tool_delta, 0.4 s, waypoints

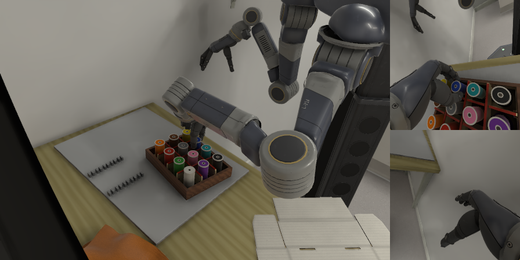R 116 516 1184, 0 100 0, -100 0 5, 96, tips 15 -12 123, 21 106 124, 4 106 125, -13 107 122, -28 104 102. L 30 556 746, 1 100 0, -26 1 -96, 25, tips 15 -26 125, 25 -66 125, 7 -66 125, -10 -43 56, -22 -42 51. Base. Camera 627, 3 57 82, 100 -5 0

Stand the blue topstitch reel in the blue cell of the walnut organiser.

R500500500 L500500489500500499516t500507500i500491500m500491500r500503503l501503503 B500500500
